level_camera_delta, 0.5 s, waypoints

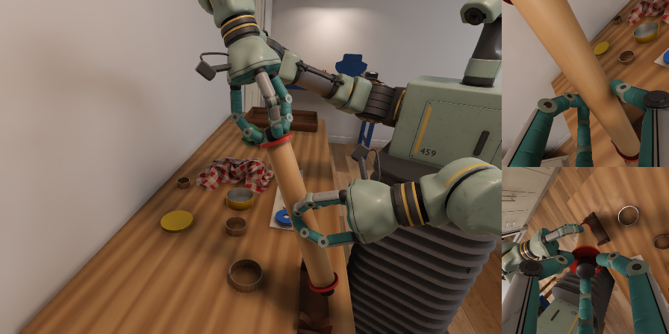R 41 152 434, 35 89 -30, -15 37 92, 37, tips 0 -27 147, 23 13 146, -22 13 146. L 92 285 368, -79 47 40, 49 10 87, 26, tips 0 47 146, 4 -6 143, -5 -6 144. Base. Camera 513, 1 46 89, 100 -3 0

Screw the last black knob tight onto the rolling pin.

R500500500454386539487t500508500i493496500m505497500 L500499500500500500497t500471492i478517479m524517479 B500500500
